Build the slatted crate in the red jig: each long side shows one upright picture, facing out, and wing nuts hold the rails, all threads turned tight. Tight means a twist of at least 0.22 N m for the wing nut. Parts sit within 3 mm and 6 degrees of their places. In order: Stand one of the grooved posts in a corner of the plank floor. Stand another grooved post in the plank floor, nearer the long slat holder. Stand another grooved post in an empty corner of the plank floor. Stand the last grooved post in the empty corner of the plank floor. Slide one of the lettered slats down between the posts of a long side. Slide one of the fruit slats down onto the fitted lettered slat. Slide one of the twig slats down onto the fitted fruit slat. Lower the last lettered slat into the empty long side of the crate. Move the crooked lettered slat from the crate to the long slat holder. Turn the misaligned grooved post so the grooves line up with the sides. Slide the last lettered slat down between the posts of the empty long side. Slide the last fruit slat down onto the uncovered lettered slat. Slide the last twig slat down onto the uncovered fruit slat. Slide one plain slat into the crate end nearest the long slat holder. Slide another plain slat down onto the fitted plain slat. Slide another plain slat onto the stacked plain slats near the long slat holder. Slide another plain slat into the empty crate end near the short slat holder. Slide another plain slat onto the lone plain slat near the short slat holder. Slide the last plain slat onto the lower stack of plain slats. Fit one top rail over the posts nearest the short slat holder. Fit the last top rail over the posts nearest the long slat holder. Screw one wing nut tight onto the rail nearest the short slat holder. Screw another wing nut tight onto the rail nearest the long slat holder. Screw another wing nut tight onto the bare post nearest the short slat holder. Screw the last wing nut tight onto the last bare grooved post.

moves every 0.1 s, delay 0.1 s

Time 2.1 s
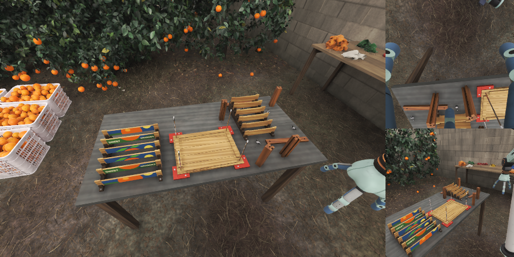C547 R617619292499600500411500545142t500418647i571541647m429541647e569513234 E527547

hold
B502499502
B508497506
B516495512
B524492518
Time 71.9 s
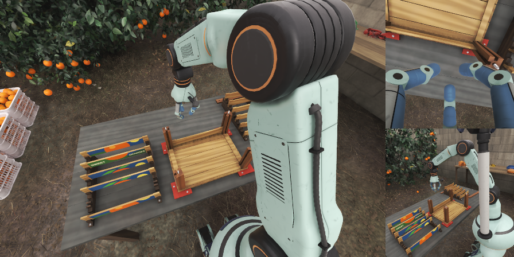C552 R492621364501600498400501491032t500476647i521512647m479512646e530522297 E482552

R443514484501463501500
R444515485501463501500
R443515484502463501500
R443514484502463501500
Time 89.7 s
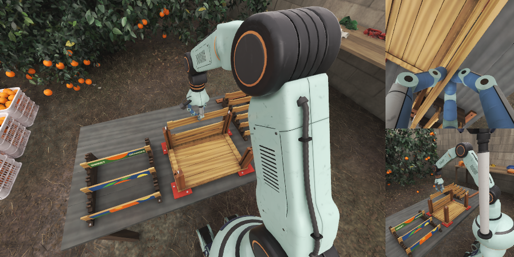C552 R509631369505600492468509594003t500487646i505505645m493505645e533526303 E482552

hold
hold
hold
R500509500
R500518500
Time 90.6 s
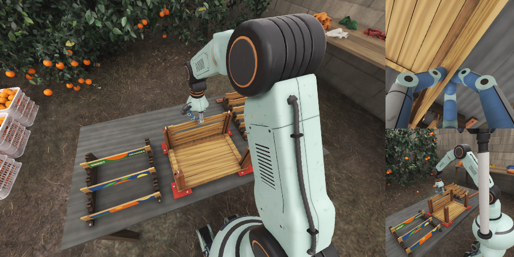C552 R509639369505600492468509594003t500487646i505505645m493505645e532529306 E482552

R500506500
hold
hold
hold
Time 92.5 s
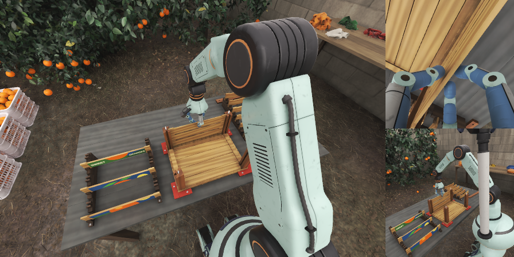C552 R509642369506599492468510594017t500483647i514509646m486509646e531530308 E482552

R495469497
R486462493
R471467488500500501500t500499500i501501500
R455482483
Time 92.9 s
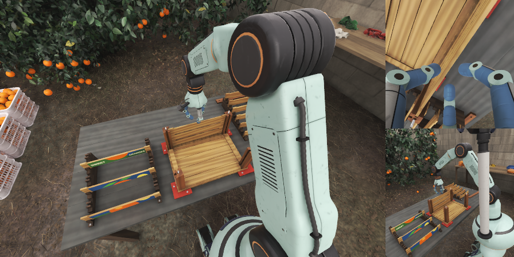C552 R507630368506600492468509594031t500477647i521511647m479511647e532526302 E482552

R445495479
R442499477
R442500477500500501500
R442500477
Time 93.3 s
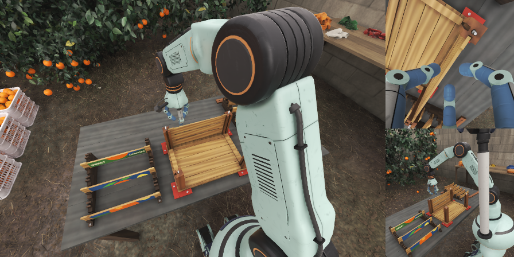C552 R485625359506600492468509594032t500476647i521512647m479512647e525526298 E482552

R444500477
R443500477500500501500
R443499478
R443499477500500502500
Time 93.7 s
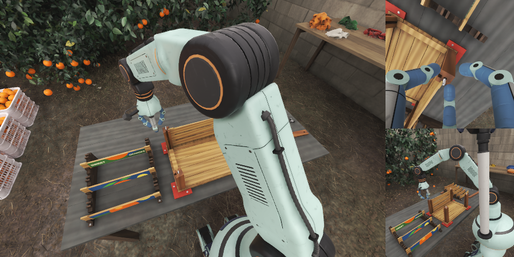C552 R457625348505600493468509594032t500476647i521512647m479512647e510531296 E482552

R443500477
R443501477
R445507478
R448518480500501501500
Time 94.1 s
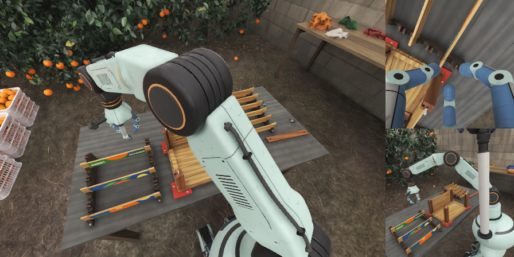C552 R432625338504600493468508594032t500476647i521512647m479512647e496541295 E482552

R459531484
R474541490500500502500
R487540495
R496530498
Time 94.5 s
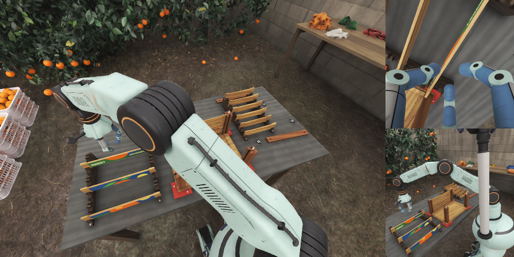C552 R417639332503600493468508594032t500476647i521512647m479512647e487552295 E482552

R500517500
R501507501
hold
hold
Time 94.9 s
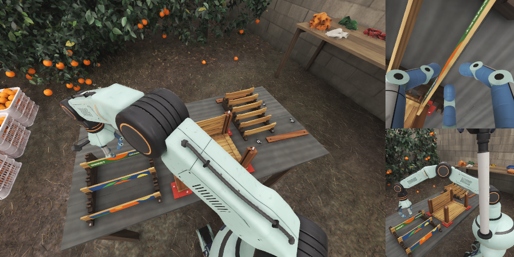C552 R416646332503600493468508594032t500476647i521512647m479512647e486554295 E482552

hold
R499508500t500505500i496498500m506497500
R499516500
R500519500t500505500i496498500
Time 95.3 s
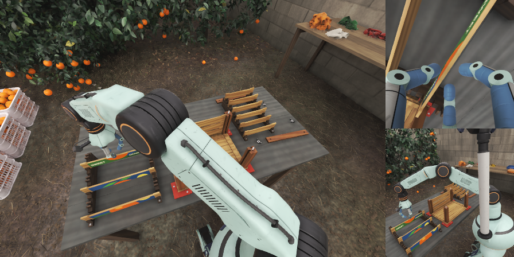C552 R416648332502600493468507594028t500478647i520511647m481511647e486554296 E482552

R500517500t500505500i496497500m506497499
R500515500501500500500t500505500i496497500m506497499
R500512500t500505500i496497500
R500507500t500505500i495498500m504497500
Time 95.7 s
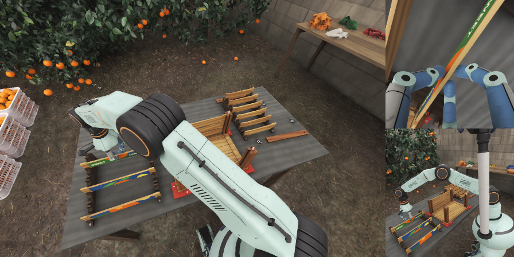C552 R416656332503600494468507595014t500485647i514508647m489507646e484558296 E482552

Rt500505500i495498500m504497500
Rt500500499i495498500m499500500
Ri495497499
R500501500i495496499
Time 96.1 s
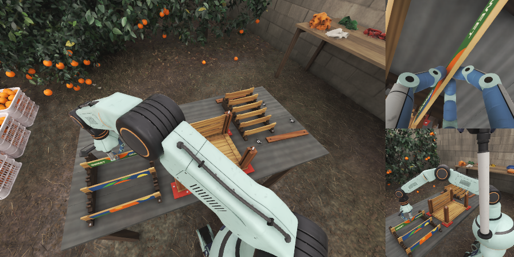C552 R416656332502600494468507595010t500485647i510507647m489507647e484558296 E482552

Rt500501500i495496500
Rt500501500
Rt500502499i498498498m502498499
R500498500t500507496i492494493m509495495
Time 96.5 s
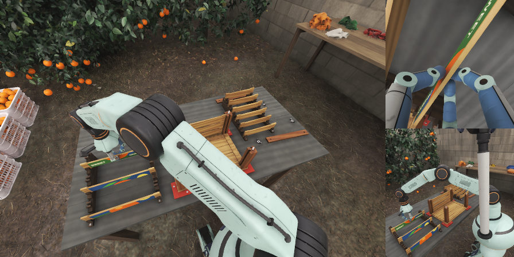C552 R416656332502600494468507595008t500485647i507505648m489507646e484558296 E482552

R501487500t500512494i487491489m514492491
R504475499t500513493i486490489m515491490
R522472496m513492492
R542475494t500512494i487491491
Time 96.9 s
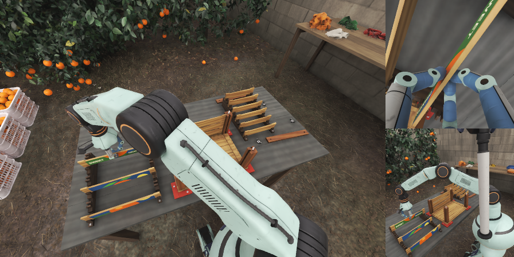C552 R418649331502600494468507595003t500487646i504504645m493505644e486555296 E482552

R555479493
R560482493
R561483492
R561483492499500499500
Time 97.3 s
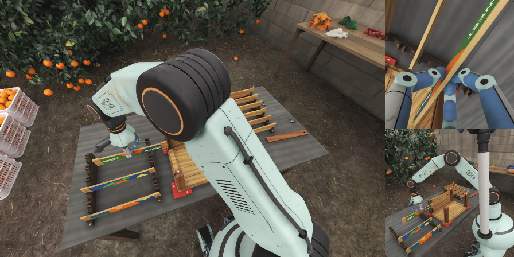C552 R445640328502600494468506595003t500487646i504504645m493504644e505531291 E482552

R561484492
R560484492
R561483492
R562483492
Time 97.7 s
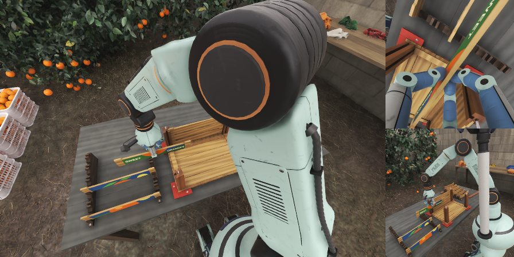C552 R471633324501600494468507595003t500487646i504504645m493504644e524518283 E482552

R562483492
R562483492
R561484493
R561484493
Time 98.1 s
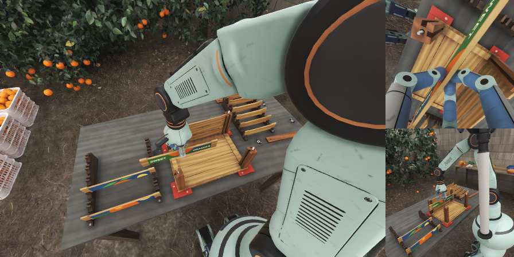C552 R498625321501600493468507595003t500487646i504504645m493504644e540510272 E482552

R561483492
R559484492
R551491494
R538501496
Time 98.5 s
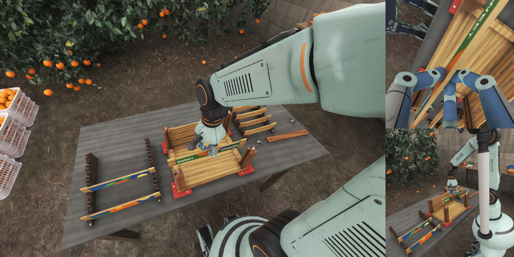C552 R522620318501600493468507595003t500487646i504504645m493504644e550506258 E482552

R520510498
R507515500
R501517501
R500515501
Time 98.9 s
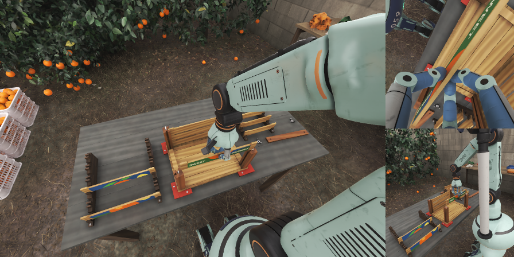C552 R528625317502600493468507595003t500487646i504504645m493504644e550506259 E482552

R500508500
R500502500
hold
hold
R499502501499499499500
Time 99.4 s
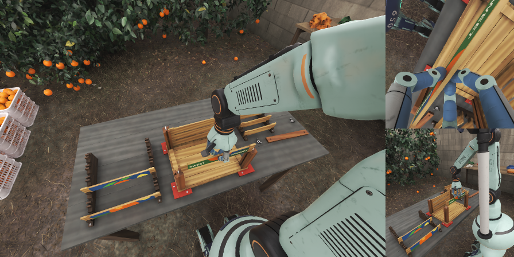C552 R528628317502600493468507595003t500487646i504504645m493504644e549507261 E482552

R498503501498498499500
R499502501
R500501500
R500503500
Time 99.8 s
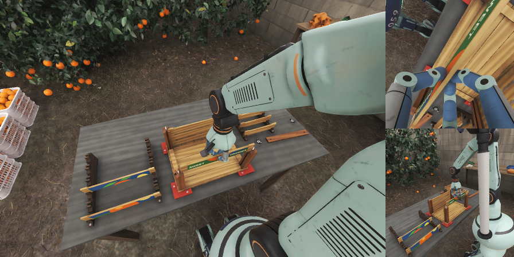C552 R527628317503600491467509594003t500487646i504504645m493504644e548507263 E482552

R500505500
R500507500
R500506500
R500504500
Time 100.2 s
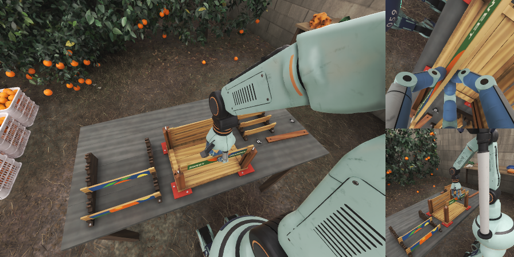C552 R527631317503600491467509594003t500487646i504504645m493504644e547507265 E482552

hold
hold
hold
R500495500
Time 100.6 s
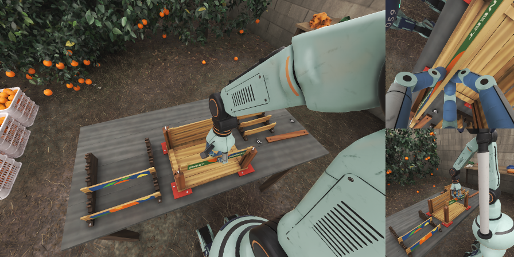C552 R527631317503600491467509594003t500487646i504504645m493504644e547507265 E482552

R500491500
R500489499
R500489500
R500489500
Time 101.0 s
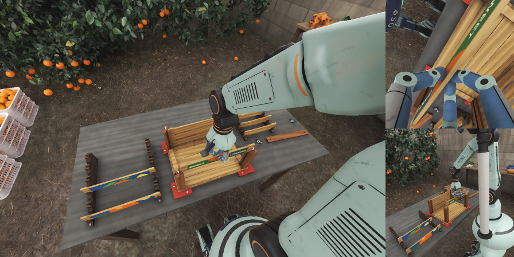C552 R527627317503600491467509594003t500487646i504504645m493504644e549507262 E482552

R500491500
R500495500
hold
hold
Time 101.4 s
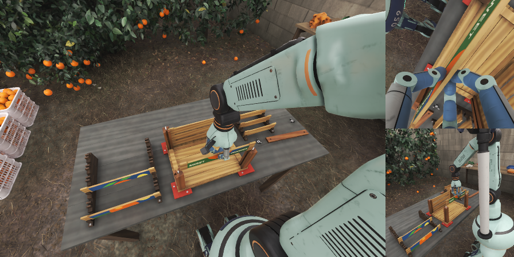C552 R527625317503600491467509594003t500487646i504504645m493504644e549507260 E482552

R500507500501500498500
R500514500501500497500
R500514501
R500510501
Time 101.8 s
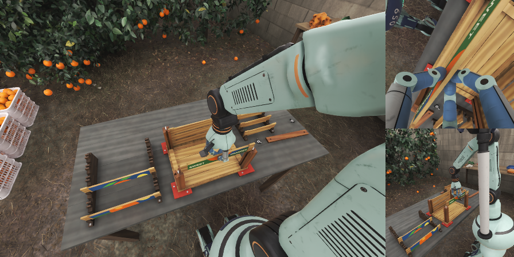C552 R527629317506600492467509594003t500487646i504504645m493504644e548507264 E482552

R500507500
R500506499
hold
R500501500
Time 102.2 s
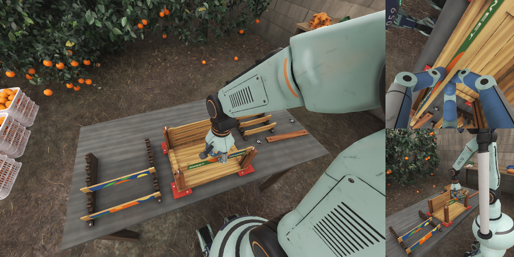C552 R527631317506600492467509594003t500487646i504504645m493504644e547507265 E482552

hold
hold
R500495500
R500490500
R500489500
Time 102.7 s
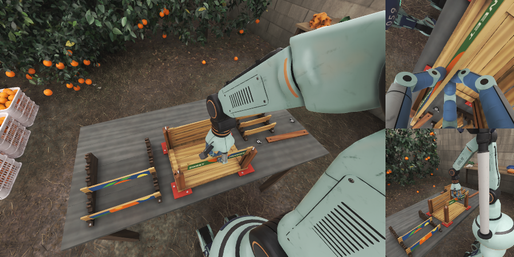C552 R527630317506600492467509594003t500487646i504504645m493504644e548507264 E482552

R500489500
R500489500
R500490500
R500494500
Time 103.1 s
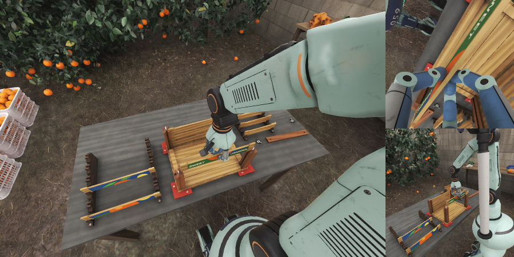C552 R527626317506600492467509594003t500487646i504504645m493504644e549507261 E482552

hold
hold
R500509500501500498500
R500516500
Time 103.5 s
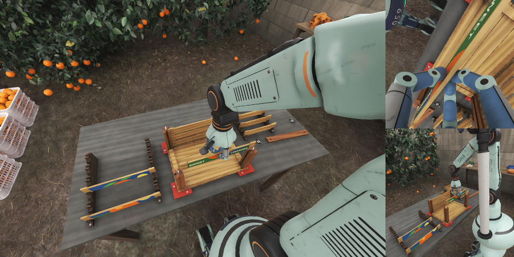C552 R527625317506600492467509594003t500487646i504504645m493504644e549507261 E482552

R499515501
R500510501
R500507500
R500506499
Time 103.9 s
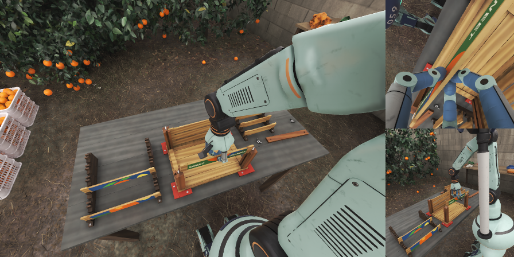C552 R527631318507599493467509594003t500487646i504504645m493504644e547507265 E482552

R500504500500500499500
hold
hold
hold
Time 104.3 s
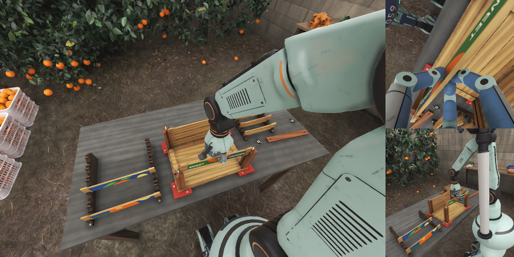C552 R527632318508599493467509594003t500487646i504504645m493504644e547508266 E482552

R500511500
R500522500
R501530500500499499500
R501534500501498499500
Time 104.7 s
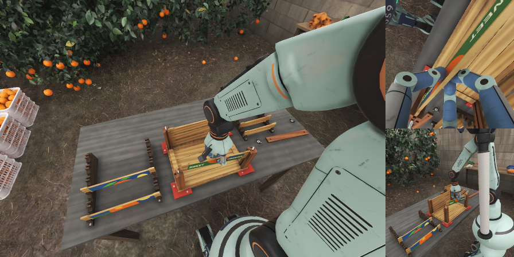C552 R527638318508599493467509594003t500487646i504504645m493504644e544509273 E482552

R500535500
R500534500501499500500
R500535500501498500500
R500535499
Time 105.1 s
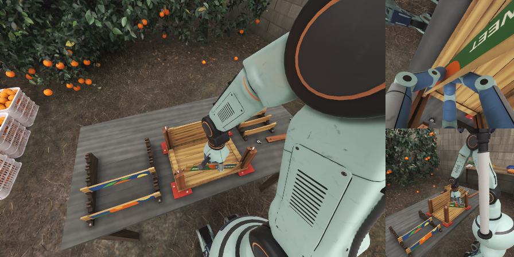C552 R528653318509599494465509593002t500487646i503505645m493504644e538515286 E482552

R500531499500499499500
R501525499500499499500
R501518500
R500512500
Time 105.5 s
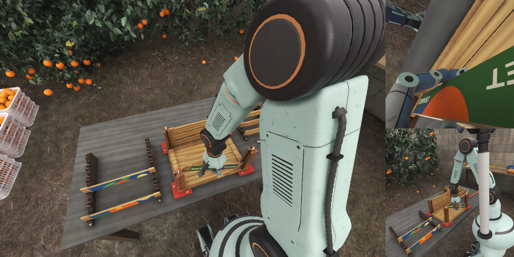C552 R528664317510599494463509593000t500491644i504502644m493502644e534520294 E482552

R499506501t500500502i499500502m501502502
R500502500
Rt500501502m501501502
Rt500499501m504499501
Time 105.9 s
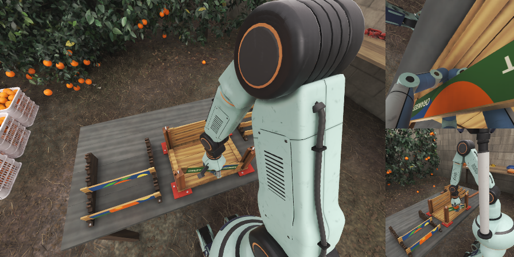C552 R528667318510599495463509593001t500489646i505503647m492504646e533522297 E482552

Rt500496500i508504499m496503500
Ri509505498
Ri508505499
Ri504503500
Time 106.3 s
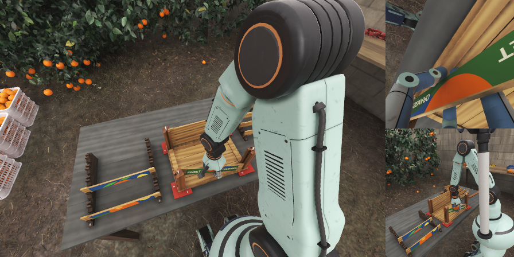C552 R528667317510599495463509593010t500486647i511506646m489506647e533522297 E482552

Ri501500501
hold
hold
Ri499499500
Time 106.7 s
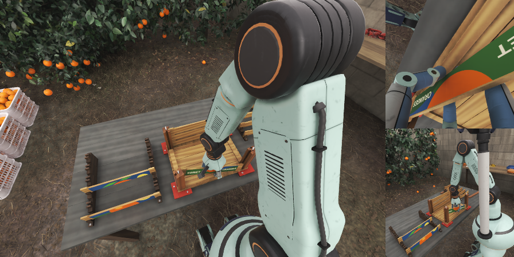C552 R528667317510599495463509593014t500485647i514508647m488507647e533522297 E482552

R499501500500501501500
R499503500500504502500i499499500
R498504500500506502500
R498505500500507502500
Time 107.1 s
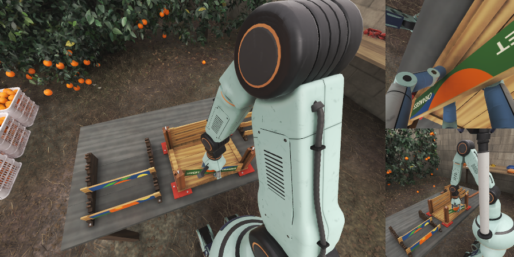C552 R527669317508600494468508594014t500485647i513508647m488507647e533523298 E482552

R498505500500507503500i499499499
R498505500500506503500
R498505500499506503500i499499499
R498505499499506502500
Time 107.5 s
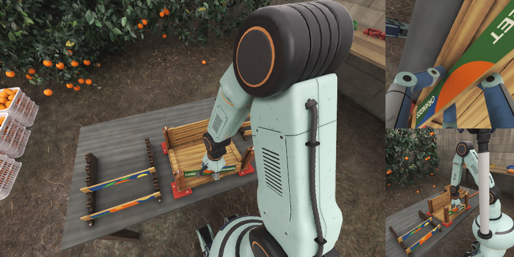C552 R526670317504600493476507597013t500485647i512507647m488507647e533524300 E482552

R498503500500505502500
R499501500
hold
hold
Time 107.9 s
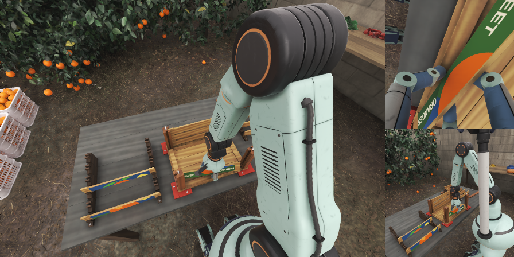C552 R526672317501600493481507598013t500485647i512507646m488507647e533525302 E482552

hold
Rt500497499i503502500m497502500
Ri504502500
Ri504502500
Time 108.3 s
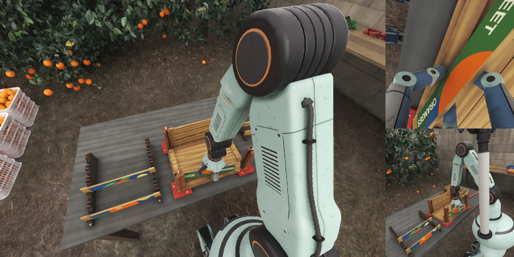C552 R526672317501600493481507598017t500483646i514508646m486508647e533525302 E482552

Rt500499500i502501500
Rm499500500
hold
hold
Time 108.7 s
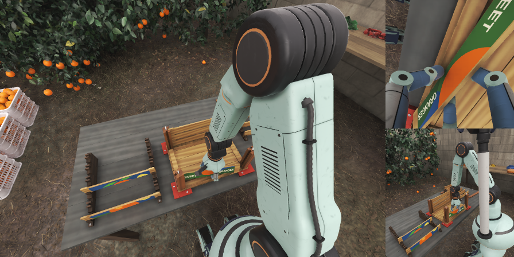C552 R526672317501600493481507598020t500482646i516509646m485509647e533525302 E482552

R498497499
R496494498500501500500
R495493498
R495493498
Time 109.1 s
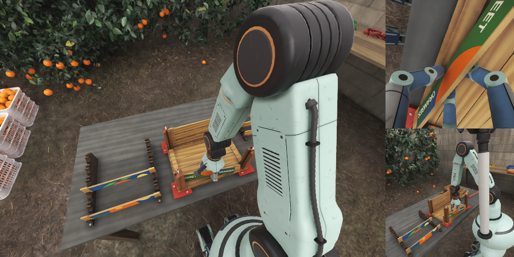C552 R525670317501600493482507598020t500482646i516509646m484509647e533524300 E482552

R495493498499501500500
R495493498
hold
hold
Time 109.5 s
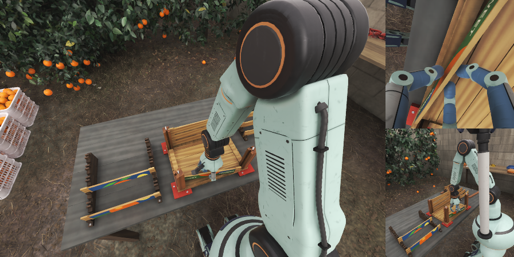C552 R523667316501600492483508598020t500482646i516509646m484509647e533522297 E482552

R500500500
hold
Rt500504501i496498500m505497500
hold
Rt500504500i496498500
Rt500506500i496497500m505497500
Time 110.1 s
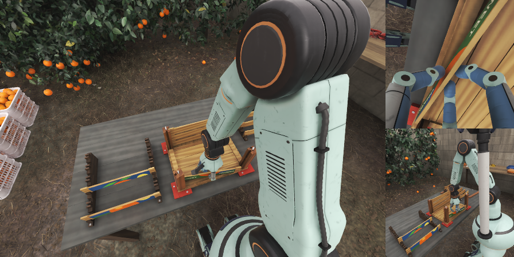C552 R523667316501600492483508598014t500485647i513508647m488507647e533522297 E482552

Rt500501499i496497500m501499499
Ri496497500
Rt500500499i495497500
Ri495497500
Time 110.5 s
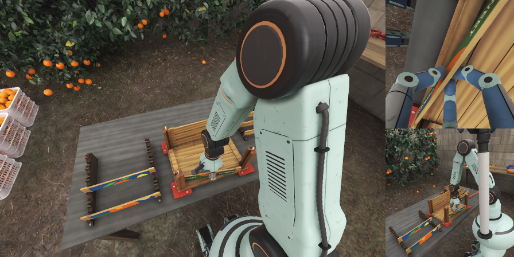C552 R523667316501600492483508598010t500485647i510506647m490506647e533522297 E482552

Rt500501500i494496499
Rt500504499i495497497m503498499
Rt500509496i490493493m509495495
Rt500514493i486490489m515492491
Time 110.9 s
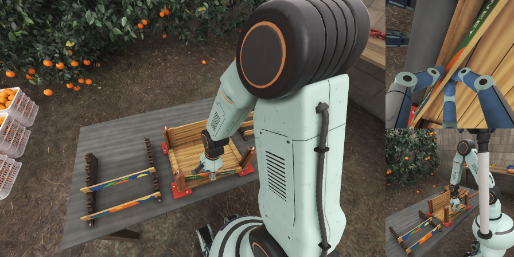C552 R523667316501600492483508598006t500485647i505505647m490506646e533522297 E482552

Ri486490489m514492491
Rt500514493m514492491
hold
hold
R500488500m513492492
